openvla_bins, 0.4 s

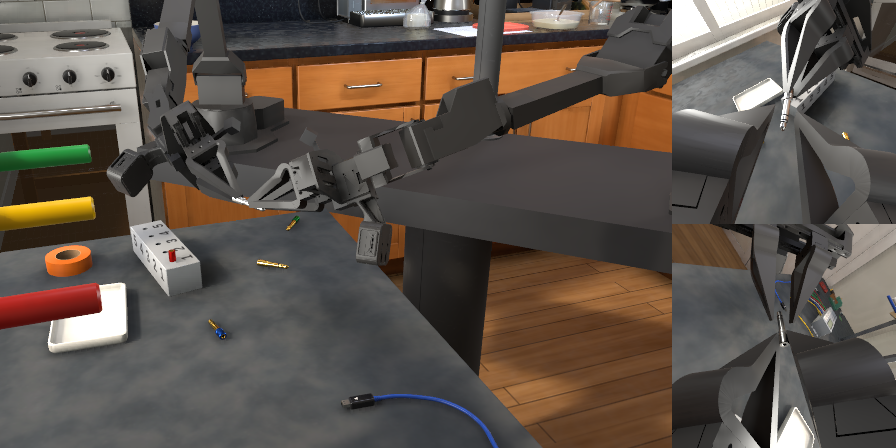R -126 -36 823, 56 64 -52, -14 -55 -82, 8. L -88 -24 805, -89 31 32, 35 4 93, 20. Camera 433, 0 -92 -40

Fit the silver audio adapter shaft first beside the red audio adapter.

115 124 133 127 120 133 0 148 121 128 129 132 127 78
